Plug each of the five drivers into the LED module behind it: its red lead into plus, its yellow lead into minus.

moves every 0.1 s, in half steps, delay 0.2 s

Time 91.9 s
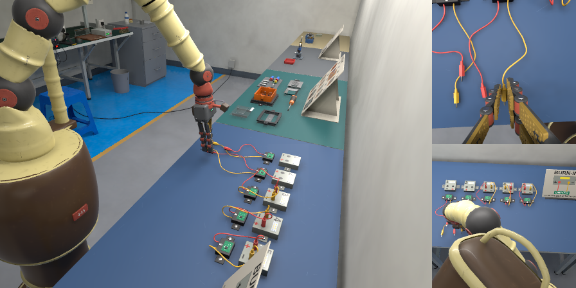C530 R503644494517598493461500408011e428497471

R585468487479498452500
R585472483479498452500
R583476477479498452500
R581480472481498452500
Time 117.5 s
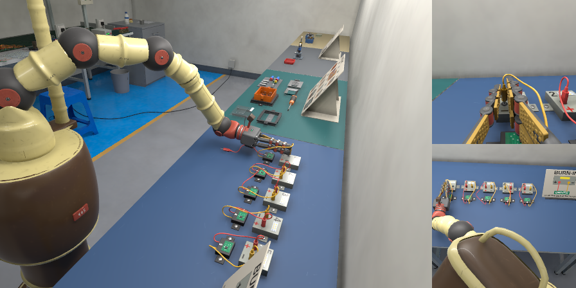C530 R577646500592509463462498407011e452560492

R493516498502500506500
R492520496
R490524497502500506500
R490526497
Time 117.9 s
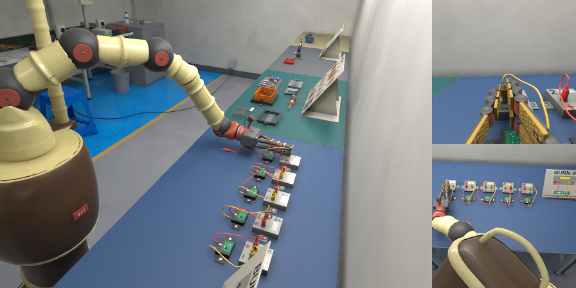C530 R577647500592510462462499407011e453561492

hold
hold
R495508498499500504500
R497498499498500501510
R499496498500500500509
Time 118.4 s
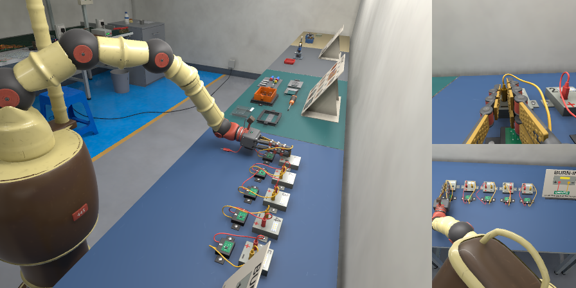C530 R577648500592510462462499407011e453562493

hold
hold
hold
R496492499
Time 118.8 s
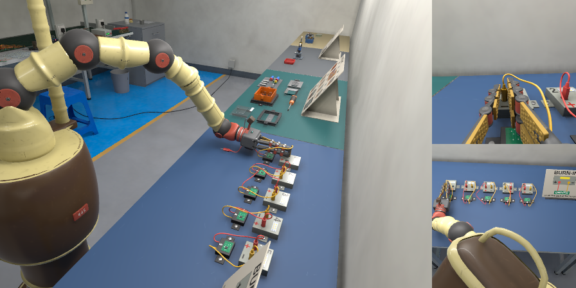C530 R577648500592510462462498407016e453562493

R494492500
R490488501504500505500
R482482504508500512500
R474468509511500519500
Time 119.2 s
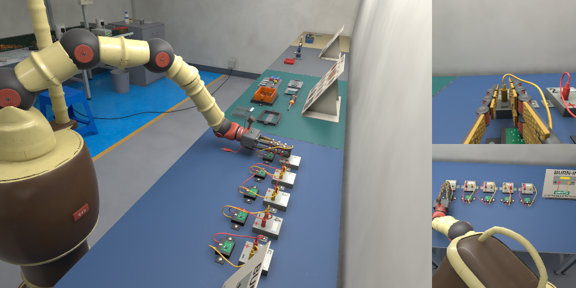C530 R577648500592510462462499407020e452561493

R464464513512502528500
R457456515514502535500
R451452517518502540500
R450446520520504544500
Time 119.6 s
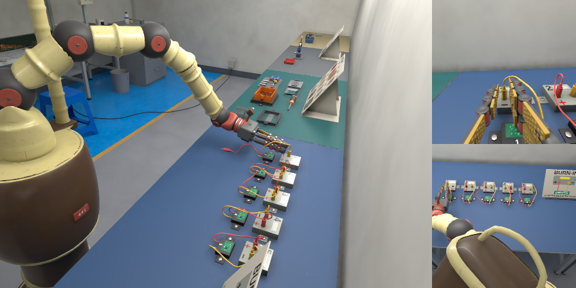C530 R573644501590522463462500407020e449547492

R448450520518504547500
R446456521520502544500
R442464516520502544500
R439476513520502544500
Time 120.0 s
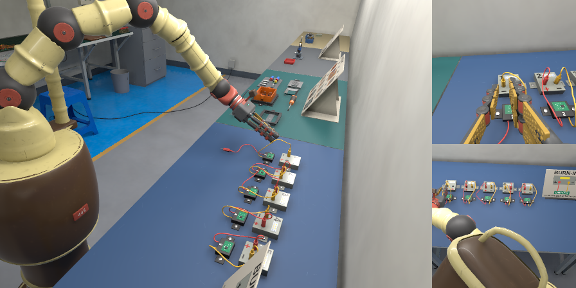C530 R563635505579552467461500408020e441524489

R436486510520502544500
R432500507520502546500
R432510505520502546500
R433522502520502544500
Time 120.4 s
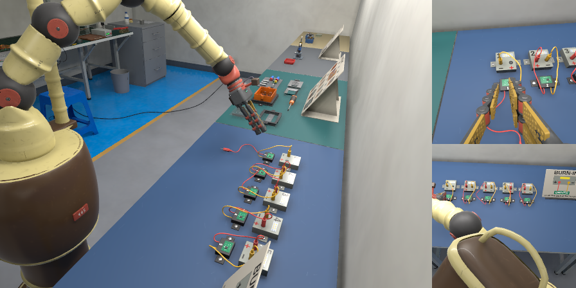C530 R550629508558578475460500408020e436511484

R434532504520502544500
R439542507522500545500
R444550509521500543500
R456550507518502538500
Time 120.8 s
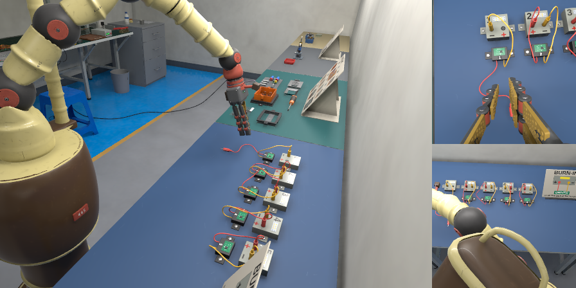C530 R535634510526596488458500409020e438509480

R465544508515502531500
R475532507512500523500
R482522504510500516500
R490510501505500509500
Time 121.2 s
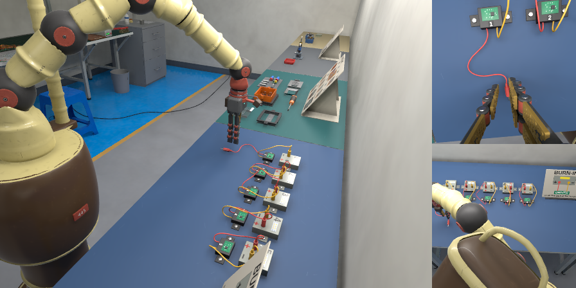C530 R525645512498600500458500409020e445516477

hold
hold
hold
hold
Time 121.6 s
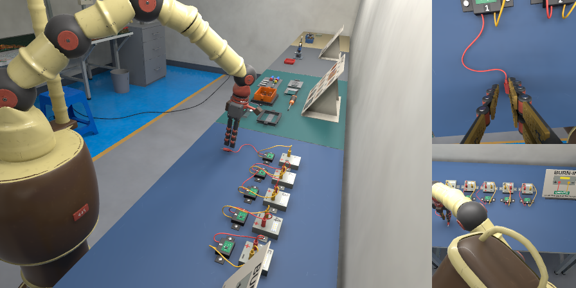C530 R523648512491599504458500409020e448520477

hold
hold
R497498497
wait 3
R495510498500490500500
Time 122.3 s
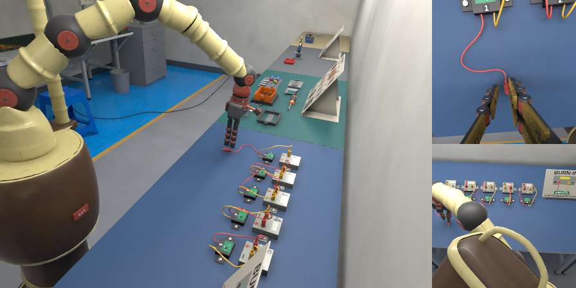C530 R523648512491599505458500409020e448520477

R492524494500482500500
R492528494500486500500
R495522498500492500500
R497514499
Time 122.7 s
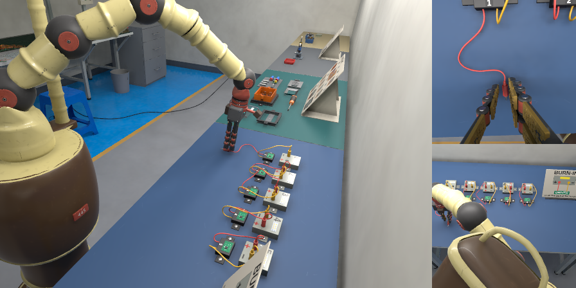C530 R522652511490599504465500406020e449522477

R497508499
hold
R495500498
hold
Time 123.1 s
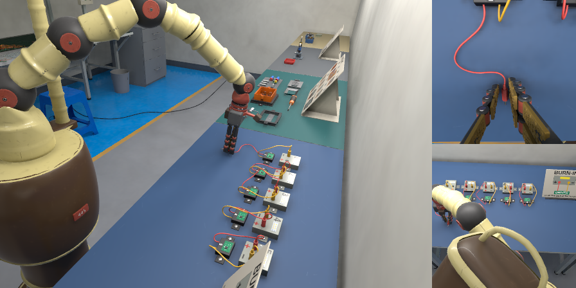C530 R523655511490599503467500405020e450524478

hold
R496500499500500500500
R496502499500500500480
hold
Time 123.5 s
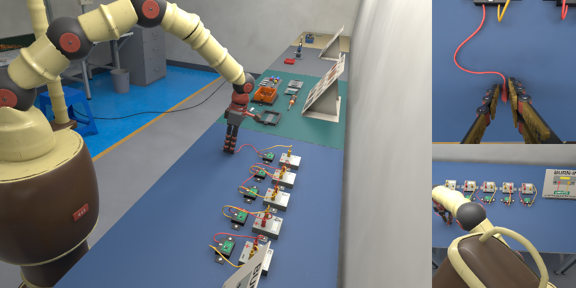C530 R522655511490599503467500405020e450524478

hold
hold
hold
hold
hold
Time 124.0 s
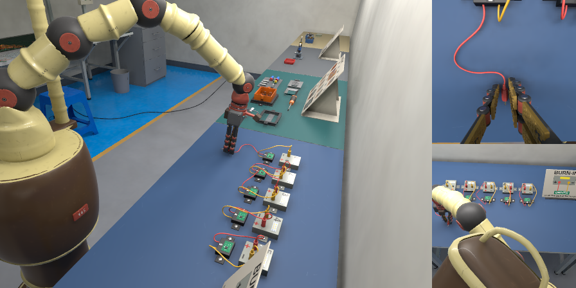C530 R522656511490599503467499406017e450524478

hold
R498498501
R499488498500500494500
R505476496497500486500
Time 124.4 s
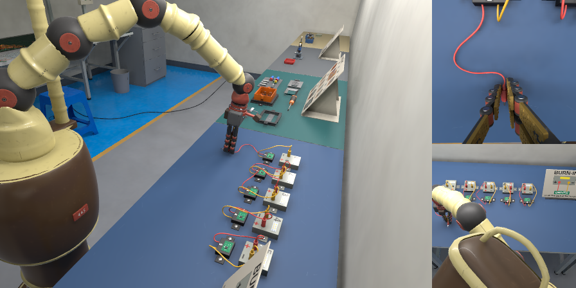C530 R522656511490599503467499406012e450524478

R510460492493500479500
R518452490489500474500
R527448486487500469500
R535450484488500466500
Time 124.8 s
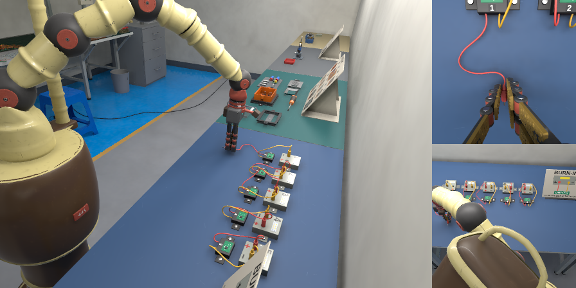C530 R524652511499600500467500406011e447519478

R539456484487502464500
R540462482486502465500
R544466480485500463500
R544470480485500463500
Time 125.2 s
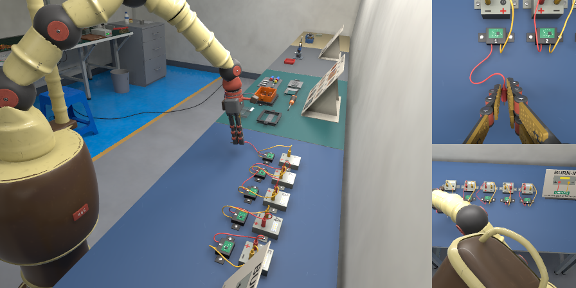C530 R530643508520598493467500406011e440510478

R544472480485502463500
R544472480485502463500
R543472479487502462500
R541474477487500462500
